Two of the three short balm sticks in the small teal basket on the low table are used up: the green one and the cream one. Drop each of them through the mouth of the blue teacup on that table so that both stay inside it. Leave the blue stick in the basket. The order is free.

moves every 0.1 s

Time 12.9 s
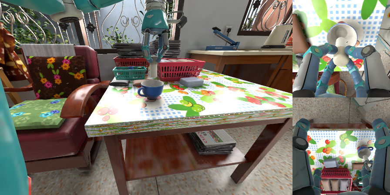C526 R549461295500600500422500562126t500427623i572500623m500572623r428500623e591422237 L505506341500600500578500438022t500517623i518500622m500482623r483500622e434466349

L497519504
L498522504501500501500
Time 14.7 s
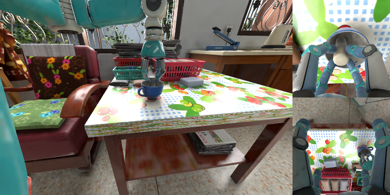C526 R549461295500600500422500562126t500427623i572500623m500572623r428500623e591422237 L504523343499600501578502438028t500520623i521500622m500479623r480500623e433475348

Lt500505500i505500500m500495500r495500500
hold
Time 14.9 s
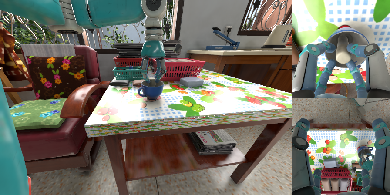C526 R549461295500600500422500562126t500427623i572500623m500572623r428500623e591422237 L504523343499600501578502438034t500524623i524500623m500476623r477500623e433475348

Lt500503500r497500500
hold
Lm500499500
hold
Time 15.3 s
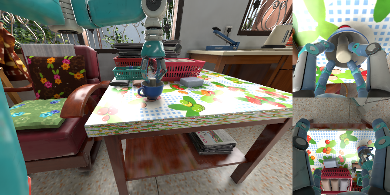C526 R549461295500600500422500562126t500427623i572500623m500572623r428500623e591422237 L504523343499600501578502438038t500526623i525500623m500475623r475500623e433475348

hold
L500489499t500509500i509500500m500491500r491500500
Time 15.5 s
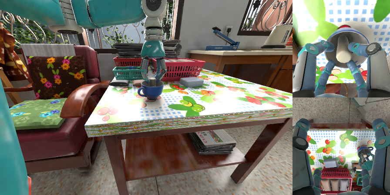C526 R549461295500600500422500562126t500427623i572500623m500572623r428500623e591422237 L504523343499600501578502438039t500526623i525500623m500474623r474500623e433475348

L500479500i510500500
L499467505
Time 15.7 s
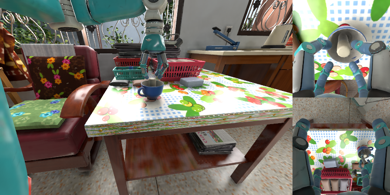C526 R549461295500600500422500562126t500427623i572500623m500572623r428500623e591422237 L504519343499600501578502438050t500532623i531500623m500469623r469500623e433473348

L497459512
L493466526
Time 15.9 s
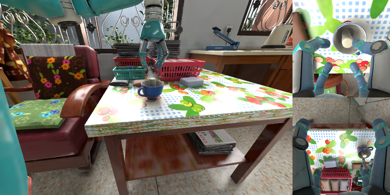C526 R549461295500600500422500562126t500427623i572500623m500572623r428500623e591422237 L503508347499600501578501438055t500535623i535500623m500466623r466500623e433469349

L489478540500500499500r499500500
L487490548
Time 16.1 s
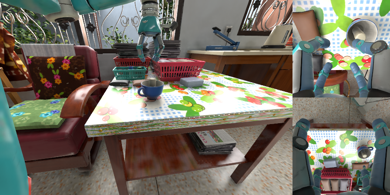C526 R549461295500600500422500562126t500427623i572500623m500572623r428500623e591422237 L501505357500600501579501438056t500535623i535500623m500466623r466500623e431467348

L487497550
L487501551501500500500
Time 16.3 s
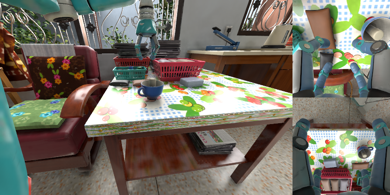C526 R549461295500600500422500562126t500427623i572500623m500572623r428500623e591422237 L498505368500600500579500438056t500535623i535500623m500466623r465500623e430466348

L486501552e502498500
L486501551
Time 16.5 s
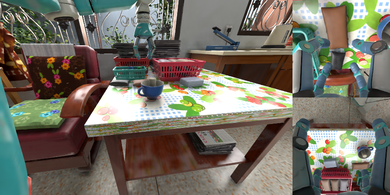C526 R549461295500600500422500562126t500427623i572500623m500572623r428500623e591421237 L495505380500600500579500438056t500535623i535500623m500466623r465500623e431466348

L487500550501500499500
L487503549
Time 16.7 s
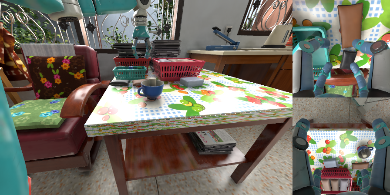C526 R549461295500600500422500562126t500427623i572500623m500572623r428500623e591421237 L492506391501600500579500438056t500535623i535500623m500466623r465500623e434466349

L488505545
L490508538
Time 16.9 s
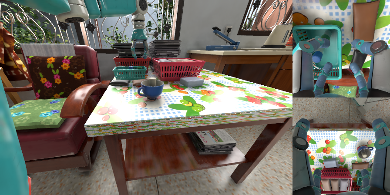C526 R549461295500600500422500562126t500427623i572500623m500572623r428500623e591421237 L490507398501600500579500438056t500535623i535500623m500466623r465500623e438467349

L492509531
L495507521
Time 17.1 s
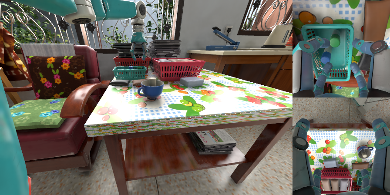C526 R549461295500600500422500562126t500427623i572500623m500572623r428500623e591421237 L488509407501600500579500438056t500535623i535500623m500466623r465500623e444467349

L497505513
L499502506
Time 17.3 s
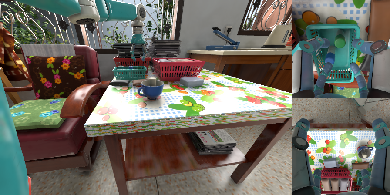C526 R549461295500600500422500562126t500427623i572500623m500572623r428500623e591421237 L488511409501600501579500438056t500535623i535500623m500466623r465500623e447467349

L499500501501500500500
hold
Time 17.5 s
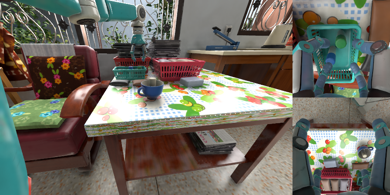C526 R549461295500600500422500562126t500427623i572500623m500572623r428500623e591421237 L488511409501600501578500438056t500535623i535500623m500466623r465500623e447468349

hold
L500505500t500496500i496500500m500504500r504500500
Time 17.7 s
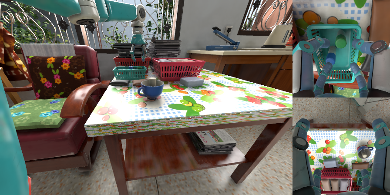C526 R549461295500600500422500562126t500427623i572500623m500572623r428500623e591421237 L488511409501600501578500438055t500535623i535500623m500466623r466500623e447468349

L499513501m500505500r505500500
L499518500t500496500i496500500m500505500
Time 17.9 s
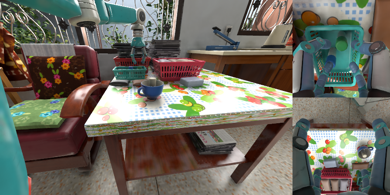C526 R549461295500600500422500562126t500427623i572500623m500572623r428500623e591421237 L488515410501600501578500438049t500531623i532500623m500469623r469500623e447469349

L499520499501500500500t500496500i496500500m500505500r505500500
L500518499t500496500i496500500
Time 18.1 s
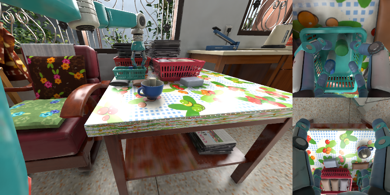C526 R549461295500600500422500562126t500427623i572500623m500572623r428500623e591421237 L488520410500600502578501438044t500529623i530500623m500472623r471500623e446472349

L499514499t500499500i499500500m500502500r501500500
L500509499t500496499i494500498m500507498r507500498
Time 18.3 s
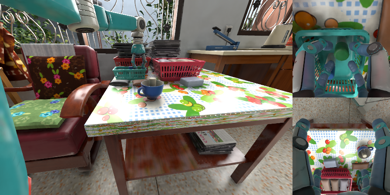C526 R549461295500600500422500562126t500427623i572500623m500572623r428500623e591421237 L488523410500600502578501438042t500528623i529500623m500473623r472500623e446473349

L499506500t500499500i498500500m500501500r501500500
L500502500t500497499i496500499m500505498r505500498
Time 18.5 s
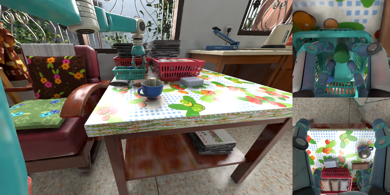C526 R549461295500600500422500562126t500427623i572500623m500572623r428500623e591421237 L488524410501600502578501438037t500526622i526500622m500476622r475500622e446474349

Lt500501501i501500501m500498501r498500501
Li501500501
Lm500497501
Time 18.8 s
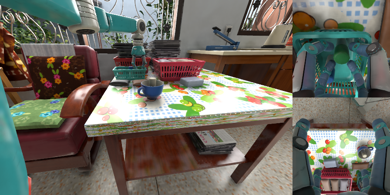C526 R549461295500600500422500562126t500427623i572500623m500572623r428500623e591421237 L488524410501600502578501438039t500527623i527500623m500474623r474500623e446475349

Lt500496500i497500500m500503500r503500500
Lt500495500i496500500m500505500r504500500
Lt500495500i495500500r505500500
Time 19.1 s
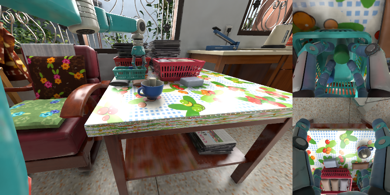C526 R549461295500600500422500562126t500427623i572500623m500572623r428500623e591421237 L488524410501600502578501438034t500524623i525500623m500477623r476500623e446474349

Lt500495500i496500500m500505500r504500500
Lt500495500i496500500m500505500r504500500
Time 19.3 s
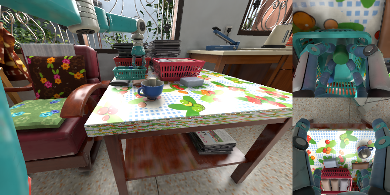C526 R549461295500600500422500562126t500427623i572500623m500572623r428500623e591421237 L488524410501600502578501438029t500521623i522500623m500479623r478500623e446474349

Lt500495500i495500500m500505500r505500500
Lt500499500m500503500
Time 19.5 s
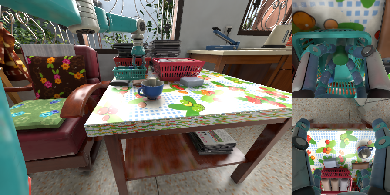C526 R549461295500600500422500562126t500427623i572500623m500572623r428500623e591421237 L488524410501600502578501438025t500519624i521500623m500481624r481500623e446474349

Li501500500m500500499r505500500
Lt500498499i499500499m500502499r501500500
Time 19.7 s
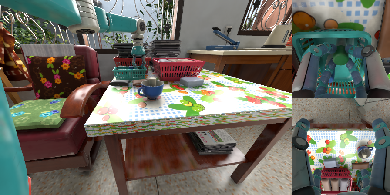C526 R549461295500600500422500562126t500427623i572500623m500572623r428500623e591421237 L488524410501600502578501438025t500519624i520500624m500481624r482500623e446474349

Lt500493497i492500497m500508497r506500497
Lt500490495i486500494m500514494r511500494
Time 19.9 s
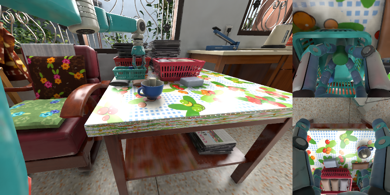C526 R549461295500600500422500562126t500427623i572500623m500572623r428500623e591421237 L488524410501600502578501438024t500518623i520500623m500481623r483500623e446474349

Lt500490496
hold
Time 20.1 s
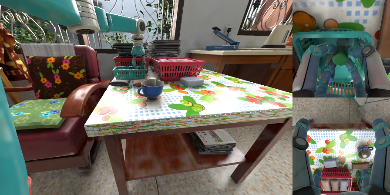C526 R549461295500600500422500562126t500427623i572500623m500572623r428500623e591421237 L488524410501600502578501438022t500518623i519500623m500482623r484500622e446474349

hold
L499489499
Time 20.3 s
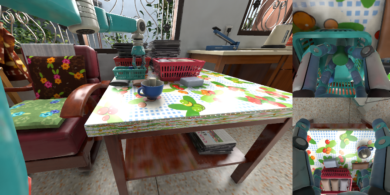C526 R549461295500600500422500562126t500427623i572500623m500572623r428500623e591421237 L488524410501600502578501438022t500517623i519500623m500482623r484500622e446474349

L499477499
L500463499501500499500e498480500
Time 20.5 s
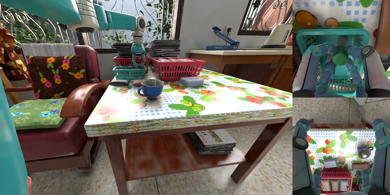C526 R549461295500600500422500562126t500427623i572500623m500572623r428500623e591421237 L488521410501600502578501438022t500517623i519500623m500482623r484500622e446472349

L501454497
L503452486501500500500
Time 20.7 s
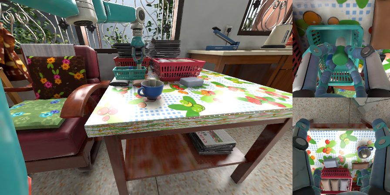C526 R549461295500600500422500562126t500427623i572500623m500572623r428500623e591422237 L488510409501600503579501438022t500517623i519500623m500482623r484500622e445467349

L507459472
L508474459
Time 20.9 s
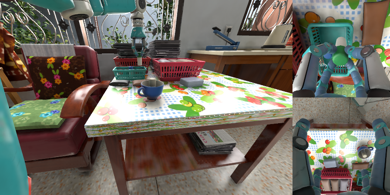C526 R549461295500600500422500562126t500427623i572500623m500572623r428500623e591422237 L489501403501600504578501438022t500517623i519500623m500482623r484500622e441464349

L510489450499500500500i486500494m501515494r512500495
L511496446t500489495i484500493m501516493r513500494
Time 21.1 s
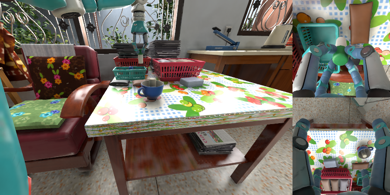C526 R549461295500600500422500562126t500427623i572500623m500572623r428500623e591422237 L491499393501600504578502438022t500517623i519500623m500482623r484500623e435464348

L511498446t500488494i483500492m501518491r515500492e482497497
L511498446498500500500m501518491
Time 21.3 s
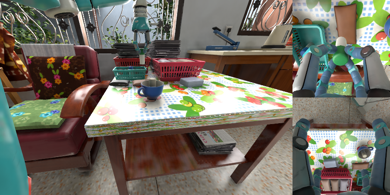C526 R549461295500600500422500562126t500427623i572500623m500572623r428500623e591422237 L494499381501600504578502438022t500517623i519500623m500482623r484500623e430463348

L512499445m501517491
L512499446m501517491
